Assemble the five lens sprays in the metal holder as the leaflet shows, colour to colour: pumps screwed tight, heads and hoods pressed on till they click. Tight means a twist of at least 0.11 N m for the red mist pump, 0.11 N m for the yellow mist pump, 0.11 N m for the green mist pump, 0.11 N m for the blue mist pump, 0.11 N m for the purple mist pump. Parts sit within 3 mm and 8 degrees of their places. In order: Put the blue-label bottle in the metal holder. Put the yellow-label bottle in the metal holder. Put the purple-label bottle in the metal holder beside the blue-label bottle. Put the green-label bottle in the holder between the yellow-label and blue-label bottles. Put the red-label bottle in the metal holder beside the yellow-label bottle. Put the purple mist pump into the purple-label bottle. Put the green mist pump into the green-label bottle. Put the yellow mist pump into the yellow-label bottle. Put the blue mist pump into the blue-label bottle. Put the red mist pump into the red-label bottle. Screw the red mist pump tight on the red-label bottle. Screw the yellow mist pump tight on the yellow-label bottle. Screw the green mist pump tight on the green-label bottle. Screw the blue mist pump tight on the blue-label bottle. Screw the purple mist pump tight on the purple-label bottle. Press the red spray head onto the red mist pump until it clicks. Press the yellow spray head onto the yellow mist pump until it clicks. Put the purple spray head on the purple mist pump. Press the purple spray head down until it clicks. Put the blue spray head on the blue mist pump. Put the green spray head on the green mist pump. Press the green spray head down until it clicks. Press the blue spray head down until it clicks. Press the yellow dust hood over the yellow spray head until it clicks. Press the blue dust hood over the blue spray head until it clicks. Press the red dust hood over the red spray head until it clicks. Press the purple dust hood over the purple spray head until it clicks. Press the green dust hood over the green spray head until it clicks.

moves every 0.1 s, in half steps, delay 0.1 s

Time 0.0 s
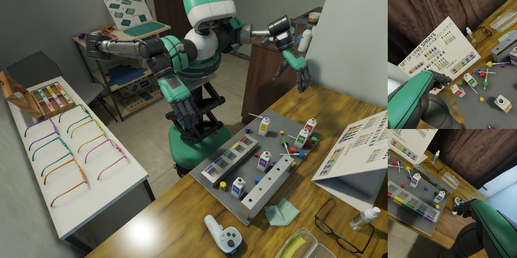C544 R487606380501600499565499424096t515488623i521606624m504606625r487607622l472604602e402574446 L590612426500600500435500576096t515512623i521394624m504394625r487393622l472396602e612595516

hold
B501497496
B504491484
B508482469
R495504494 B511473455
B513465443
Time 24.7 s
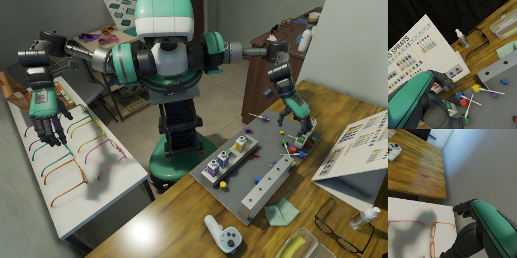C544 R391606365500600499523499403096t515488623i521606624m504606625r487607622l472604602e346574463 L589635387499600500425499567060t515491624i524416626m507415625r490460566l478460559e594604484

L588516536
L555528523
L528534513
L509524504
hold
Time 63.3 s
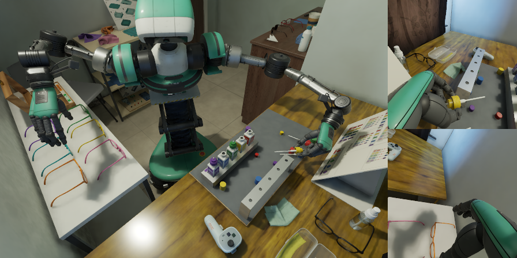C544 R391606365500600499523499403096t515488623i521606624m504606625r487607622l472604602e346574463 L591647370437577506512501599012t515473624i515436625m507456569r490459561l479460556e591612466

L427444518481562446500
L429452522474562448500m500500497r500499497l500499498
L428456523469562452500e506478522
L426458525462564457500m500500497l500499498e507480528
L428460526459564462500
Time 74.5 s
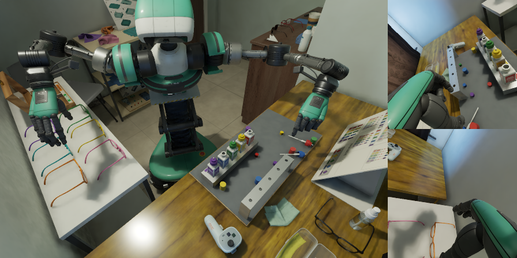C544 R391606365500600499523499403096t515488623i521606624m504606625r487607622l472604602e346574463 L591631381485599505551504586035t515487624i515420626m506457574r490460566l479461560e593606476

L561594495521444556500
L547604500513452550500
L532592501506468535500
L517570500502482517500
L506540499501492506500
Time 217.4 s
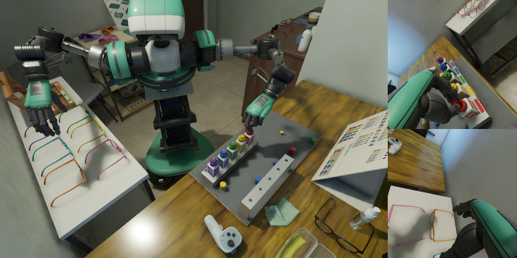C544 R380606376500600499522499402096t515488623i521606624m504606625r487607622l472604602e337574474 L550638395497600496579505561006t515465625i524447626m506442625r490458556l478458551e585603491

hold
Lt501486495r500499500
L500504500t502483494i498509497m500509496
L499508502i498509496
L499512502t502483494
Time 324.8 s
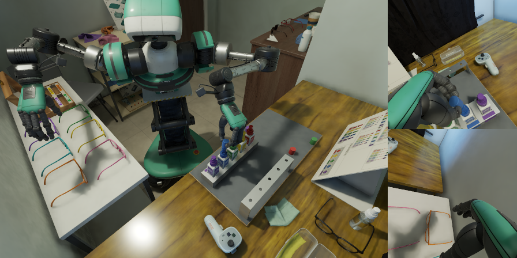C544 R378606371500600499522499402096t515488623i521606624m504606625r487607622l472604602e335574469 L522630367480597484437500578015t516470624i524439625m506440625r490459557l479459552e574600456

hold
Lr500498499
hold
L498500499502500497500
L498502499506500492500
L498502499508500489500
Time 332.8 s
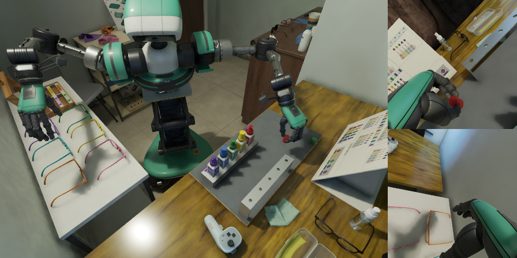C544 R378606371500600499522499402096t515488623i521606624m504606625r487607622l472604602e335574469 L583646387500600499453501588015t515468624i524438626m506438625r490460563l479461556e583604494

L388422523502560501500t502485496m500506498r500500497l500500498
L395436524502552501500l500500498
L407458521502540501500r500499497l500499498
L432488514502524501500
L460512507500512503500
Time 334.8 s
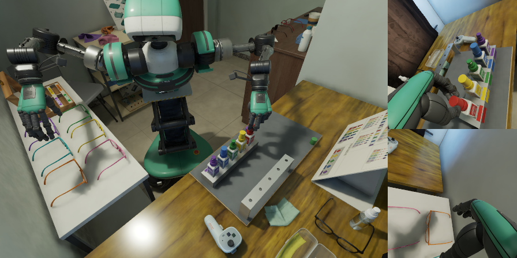C544 R378606371500600499522499402096t515488623i521606624m504606625r487607622l472604602e335574469 L551638395496600497504503600015t515468624i524439626m506438625r490457556l478458551e582603500

hold
L500502500t503483495i498510496m499508497
L500506500i497511496
L500510500t503482495
L499512502t503482494
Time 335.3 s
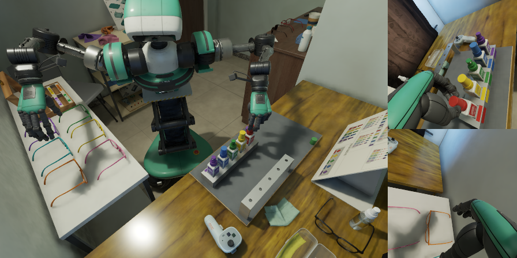C544 R378606371500600499522499402096t515488623i521606624m504606625r487607622l472604602e335574469 L551639395496600497504504600014t515468624i524439626m505439625r490457556l478458551e582603500

L499516502
L502520501
L502520501
L501500498500500500500
L500500500
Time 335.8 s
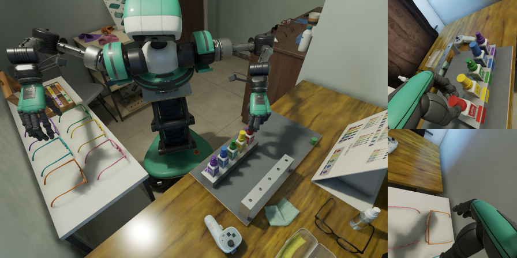C544 R378606371500600499522499402096t515488623i521606624m504606625r487607622l472604602e335574469 L551639395496600496504505600014t515468624i523439625m505439624r490457556l478458551e582603500

hold
hold
Lt501482494i499511496m501506497
hold
L502502501503500500500t501486496i499508497m500505498
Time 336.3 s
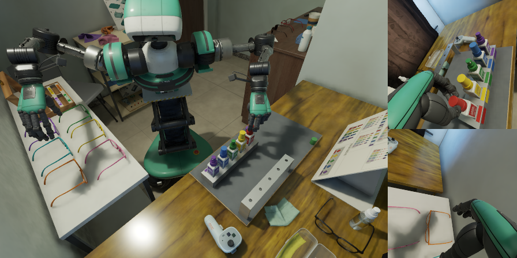C544 R378606371500600499522499402096t515488623i521606624m504606625r487607622l472604602e335574469 L551639395496600496504505600014t515468624i524439625m506439625r490457556l478458551e582603501

Lt501495499i499503499m499502499
L502500501t500501500i499499500m499500500
L500498500t500501500i499499500m500499500
L500494500t501502500i499498500m500498500
L500476503500502500500t501502500i500498500m500498500
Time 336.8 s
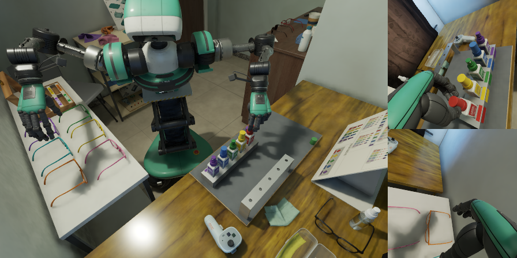C544 R378606371500600499522499402096t515488623i521606624m504606625r487607622l472604602e335574469 L551639395496600497504503600018t515470625i523437626m505437625r490457556l478458551e582603500

L503454510500506500500t500505500i500493500m500494500r500501501l500501501
L509434534500520500500t500510500i500489500m500489501r500501502
L515436564503540500500t500511500i500488500m501488501r500502506l501502505
L519480584504562498500t500508500r500501504l501501503
L520536587502576497500r500501507l501501505
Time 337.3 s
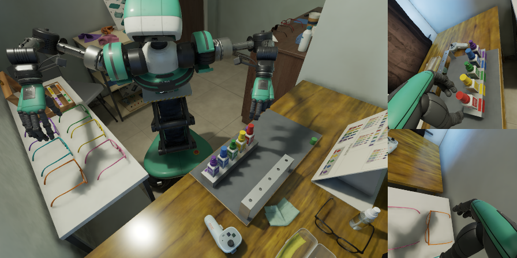C544 R378606371500600499522499402096t515488623i521606624m504606625r487607622l472604602e335574469 L553626404497600498524503597042t516481625i523424626m506425626r490459560l478460554e581601505

L516582569502574497500l500501504
L509604544502564497500r500501503l500501504
L505606526503548500500r500500502l500500502
L506592519501534498500r500500501
L503568512501520498500e503510492
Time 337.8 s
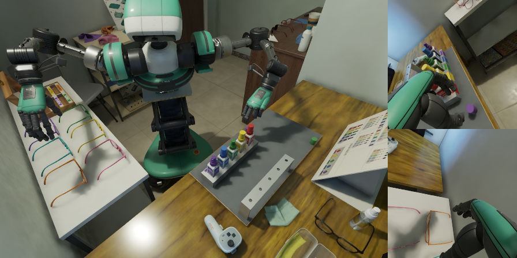C544 R378606371500600499522499402096t515488623i521606624m504606625r487607622l472604602e335574469 L556649417499600501572500570046t515484625i523422626m506423626r490460566l478461559e579600515

L500548507
L499524502500502500500
hold
L500500500
hold
L502502501t500497500i500503500m500503500
L500514500498500499500t500495500i500505500m500506500
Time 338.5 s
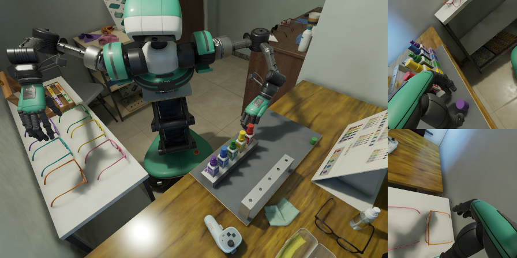C544 R378606371500600499522499402096t515488623i521606624m504606625r487607622l472604602e335574469 L556657418500600501576500565046t515484625i523422626m506423626r490460566l478461559e579601514

L500526500t500495500i500505500
L498532499t500495500i500505500m500506500
L501530498t500495500i500506500m500506500
L500522500t500495500i500506500m500506500
L500514500t499495500i500506500m500506500
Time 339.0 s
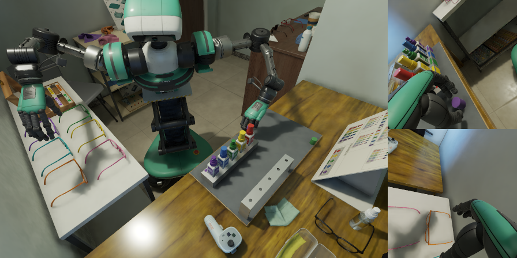C544 R378606371500600499522499402096t515488623i521606624m504606625r487607622l472604602e335574469 L556663418500600500576500565031t516477625i523430626m506432626r490460566l478461559e579602514

L500508500t499495500i500506500m500506500
L500502500t500495500i500506500m500506500
Lt500495500i500506500m500506500
Lt500498499i500502499m500502499
Lt501492498i500503499m500503498r500500499
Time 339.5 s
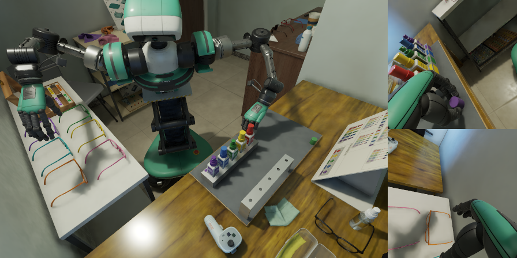C544 R378606371500600499522499402096t515488623i521606624m504606625r487607622l472604602e335574469 L556666418500600500576500565018t515471625i524439626m506440626r490460566l478461559e579602513

L500494500t501487496i499505498m500505497r500500497l501500497
L500470500t501483495i499507498m499507497
L498438499t501485496r500500497
L493404492498496499500i499508498m499508497r500500497l501500498
L486382482500490500500l501500498
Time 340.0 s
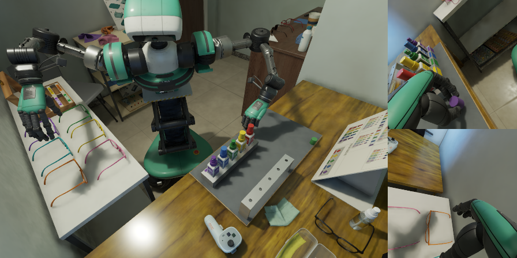C544 R378606371500600499522499402096t515488623i521606624m504606625r487607622l472604602e335574469 L556659418500600500576500565015t515469624i524439626m506440626r490460563l479461557e579601514

L480372473500484500500i498508497r500500497l500500498
L473376462500482500500t501485496l500500498
L455402439500478500500r500499497l500500498
L436434415502476501500
L424466398500476500500r500499498l500499498
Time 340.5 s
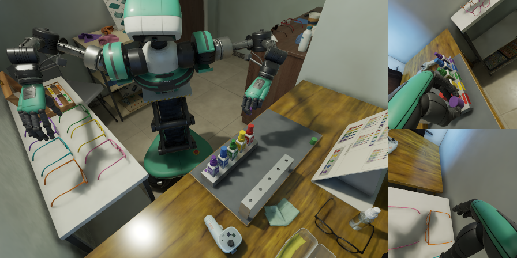C544 R378606371500600499522499402096t515488623i521606624m504606625r487607622l472604602e335574469 L550629410501600500566500575015t515470625i524439625m506441626r490460559l479461553e581601506

L418488389499476502500e502504374
L417500388499478502500e489498372
L417500388498478499500r499499499l500499499
L415502389498480499500
L419504392497482500500
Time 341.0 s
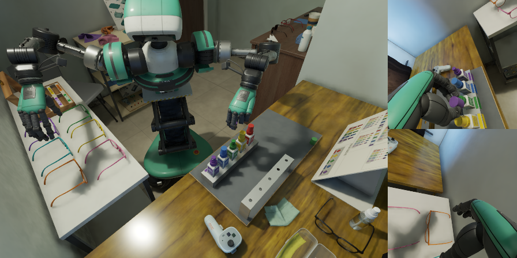C544 R378606371500600499522499402096t515488623i521606624m504606625r487607622l472604602e335573469 L529624382500600501549499587015t515470625i524439625m506441626r490459557l479459551e580602472

L427512401497484500500
L439518417497488498500e454494421
L459528444497492498500
L478532469
L494526488
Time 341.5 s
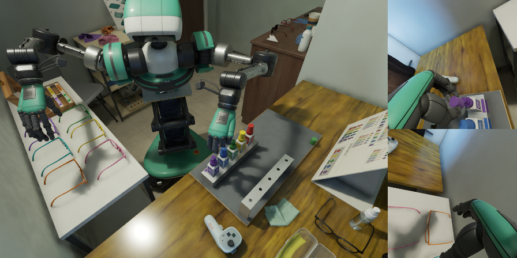C544 R378606371500600499522499402096t515488623i521606624m504606625r487607622l472604602e335574469 L512627359500600501538499593015t515470625i524439625m506441626r490458556l478459551e569601448

L500512497
hold
hold
L500504500499500502500
L501510498500500503500
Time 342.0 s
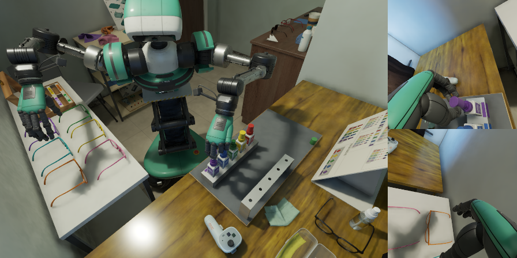C544 R378606371500600499522499402096t515488623i521606624m504606625r487607622l472604602e335574469 L511631357500600500538500593015t515470625i524439625m506441626r490458556l478459551e568602447

L501514498
L500518500
L499522502
L500522500
L500520500
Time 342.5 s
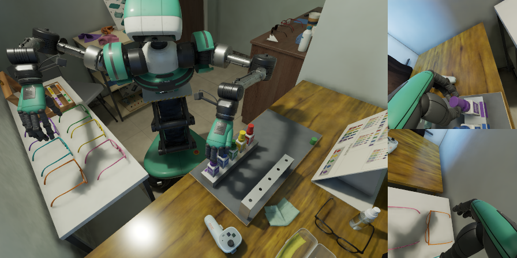C544 R378606371500600499522499402096t515488623i521606624m504606625r487607622l472604602e335574469 L511635357499600500537500593015t515470625i524439625m506441626r490458556l478459551e568604447

L500516500
L500510503
hold
hold
L500498500
Lt500483495i499508498r500499499l500499500
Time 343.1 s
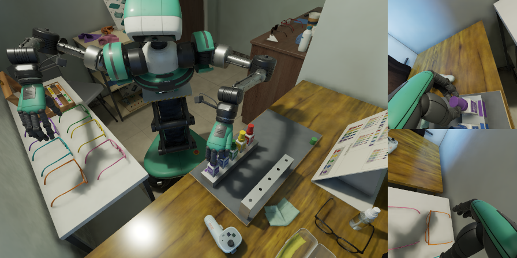C544 R378606371500600499522499402096t515488623i521606624m504606625r487607622l472604602e335574469 L511638357499600500537500593015t515470625i524439625m506441626r490458556l478459551e569606448

L500504500t500482494i499509497m500508496
L499508502
L500512503t501482494
L502516501i498509497
L502518501t502482494
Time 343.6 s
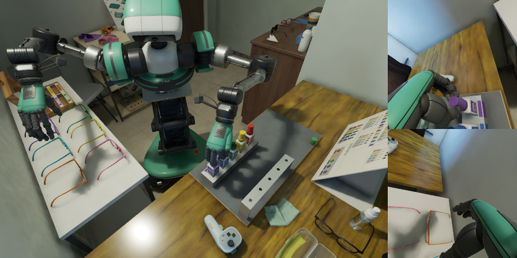C544 R378606371500600499522499402096t515488623i521606624m504606625r487607622l472604602e335574469 L511639357499600499537501593014t514469624i524440625m506441625r490457556l478458551e569606448

L502522501
L502522501
L501500498500500500500
L502500501503500500500
hold
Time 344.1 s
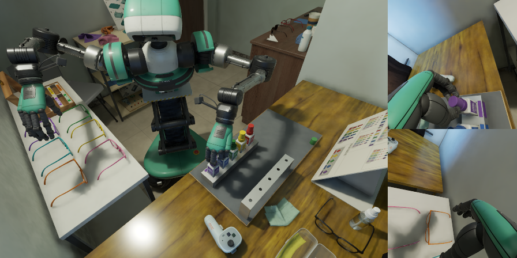C544 R378606371500600499522499402096t515488623i521606624m504606625r487607622l472604602e335574469 L511639357499600499538502593014t514469624i524440625m506440625r490457556l478458551e569606448

hold
L500502500500500500500
hold
L502502501t502486496i498507498m500506498
Lt501495499i499502499m500502499
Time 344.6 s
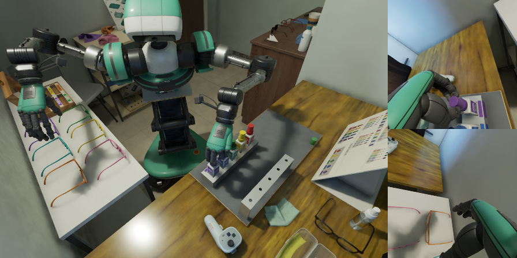C544 R378606371500600499522499402096t515488623i521606624m504606625r487607622l472604602e335574469 L511639357499600499538501593014t514469624i524440625m506440625r490457556l478458551e569606448

L500500503t500501500i500499500m500499500
Lt500501500m500499500
L502494501t500502500i500498500m500498500
L506474502t500502500i500498500m500498500
L516452505500498500500t500505500i500493500m500493500r500501501l500501501
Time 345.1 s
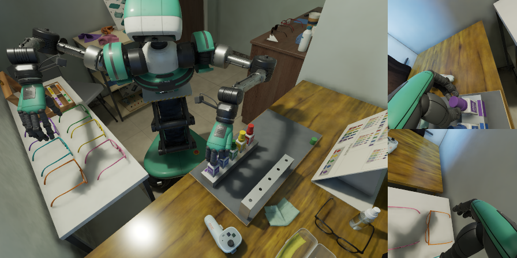C544 R378606371500600499522499402096t515488623i521606624m504606625r487607622l472604602e335574469 L511638357499600500538501593020t514472624i524437625m506438625r490457556l478458551e569606448

L551444518500492500500t501510500i500489500m500488500r500501502l501503503
L589452531500488500500t501511500i500488500m500487500r500502506l501503504
L614470541500486500500t501507500r500501504l501501505e541488573
L624486545503484500500
L625496546503480500500r500500502l500500502
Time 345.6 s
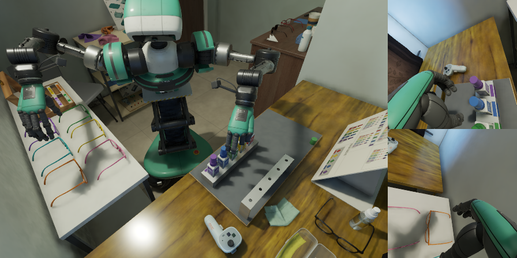C544 R378606371500600499522499402096t515488623i521606624m504606625r487607622l472604602e335574469 L531627364499600499529501596045t515483624i524424625m506423625r490459561l478461556e575603458

L625500546501478498500l500500502
L625500546500478500500r500500502
L625500546500478500500r500500502l501500502
L627500545501476498500r500500502
L624500545501476498500r500500502
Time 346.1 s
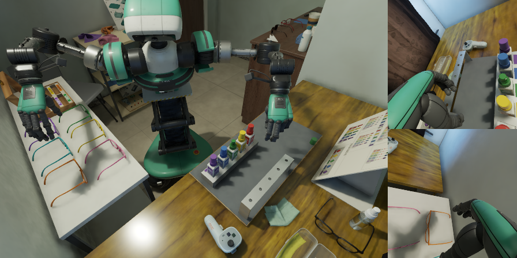C544 R378606371500600499522499402096t515488623i521606624m504606625r487607622l472604602e335573469 L564627376499600499510501600046t515484624i524423625m506423625r490459564l479461559e582603478

L624500545503476500500r500500502
L627500545501476498500m501500500
L627500545501476498500
L625500546500476500500
L622510544500476500500
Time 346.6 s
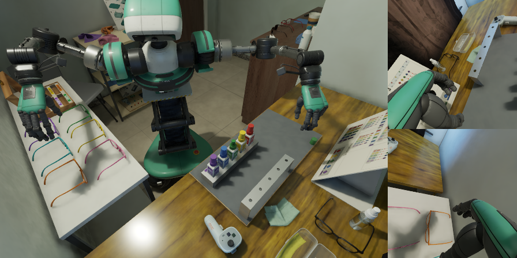C544 R378606371500600499522499402096t515488623i521606624m504606625r487607622l472604602e335573469 L597627388499600500488500599046t515484624i524423625m507423625r490459566l479461559e583603491

L616530542501476498500
L594566535501478498500
L568596526500482497500
L545604516500486497500
L529594512501490498500
